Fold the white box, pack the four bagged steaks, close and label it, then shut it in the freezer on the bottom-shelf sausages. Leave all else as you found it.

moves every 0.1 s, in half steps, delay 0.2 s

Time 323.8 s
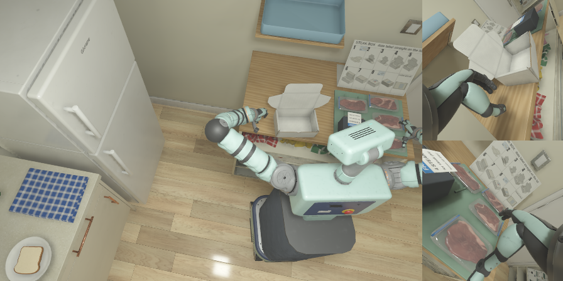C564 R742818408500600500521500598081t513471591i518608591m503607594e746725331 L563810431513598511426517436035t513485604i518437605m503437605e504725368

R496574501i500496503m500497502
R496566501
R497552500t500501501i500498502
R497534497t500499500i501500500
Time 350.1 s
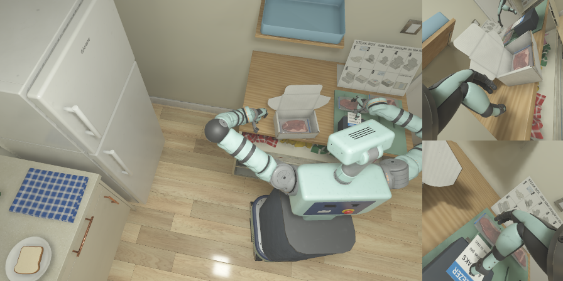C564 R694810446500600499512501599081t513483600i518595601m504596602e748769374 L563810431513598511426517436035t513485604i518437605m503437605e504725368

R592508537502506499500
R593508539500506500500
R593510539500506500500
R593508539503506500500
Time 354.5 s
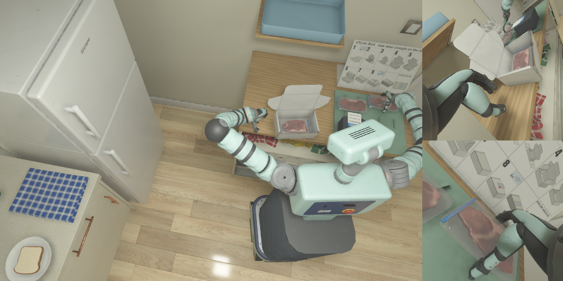C564 R751839472500600499523501597081t512481599i518598599m504598601e743784377 L563810431513598511426517436035t513485604i518437605m503437605e504725368

Rt500503501i500501500m500495503
Rt500503501i500501499m500495502
Rt500504502
R500496497m500495501
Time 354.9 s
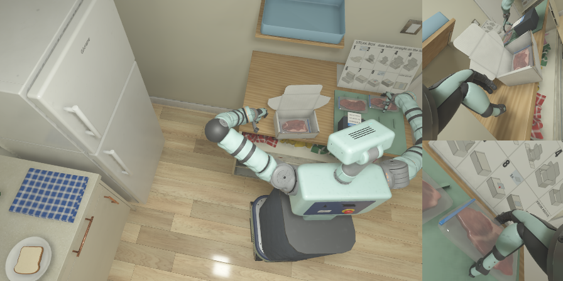C564 R751839472500600499523501597081t512483600i518595601m504592604e743784377 L563810431513598511426517436035t513485604i518437605m503437605e504725368

Rt500502501i500496502m500499501
Rt500512503i499490504m500495501
Rt500521504i499485505m500492501
Rt500523504i499486504m500490501
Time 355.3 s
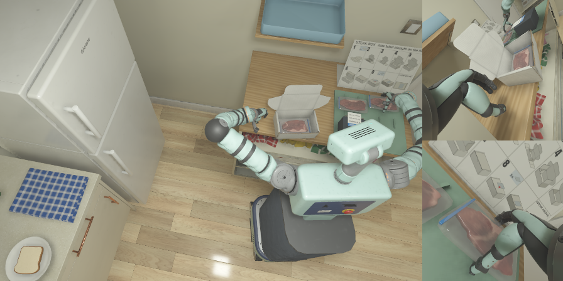C564 R751839472500600499523501597081t513485601i518593602m504590605e743784377 L563810431513598511426517436035t513485604i518437605m503437605e504725368

Rt500522504i500484504m500488501
Rm500487501
hold
R499500498
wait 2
R500492497
R500480497
R499460498
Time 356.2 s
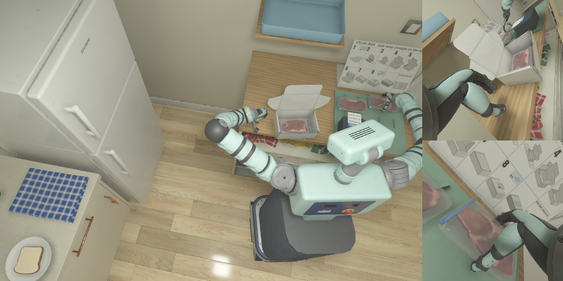C564 R751839472500600499523500597081t513488602i518591603m504590605e743783377 L563810431513598511426517436035t513485604i518437605m503437605e504725368

R499442498
R500428497
R500420497
R495422497
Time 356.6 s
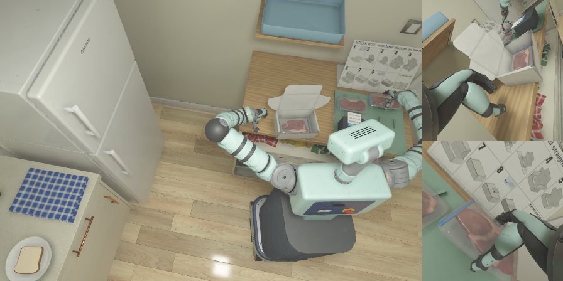C564 R751830472500600499523500597081t513488602i518591602m503590605e745778376 L563810431513598511425517436035t513485604i518437605m503437605e504725368

R482432491500498500500t498521503
R455454478500496500500
R425476464500496500500
R410484459500496500500
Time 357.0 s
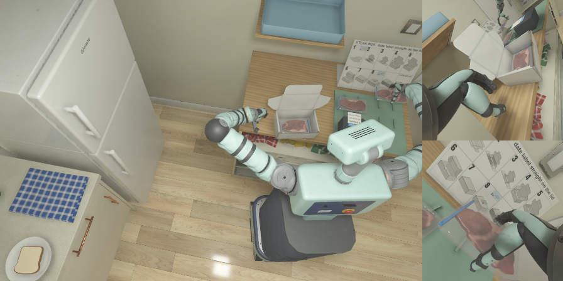C564 R748815471501600500522500597081t513488603i518592602m503591605e748772373 L563810431513598511425517436035t513485604i518437605m503437605e504725368

R406488457498494501500
R404490458500494503500
R406490457500494503500
R406492457498494501500
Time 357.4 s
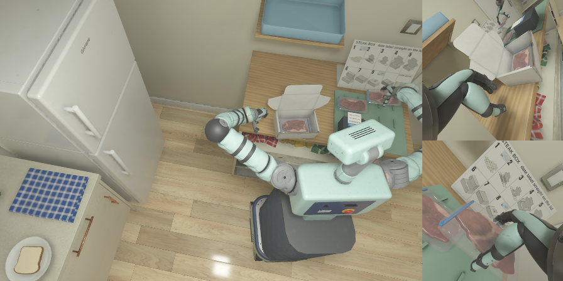C564 R729812462501600500519500598081t513488603i518592602m503591605e750769369 L563810431513598511425517436035t513485604i518437605m503437605e504725368

R406492457498496501500
R407490458498496501500
R407490458498494501500
R406490457498494501500
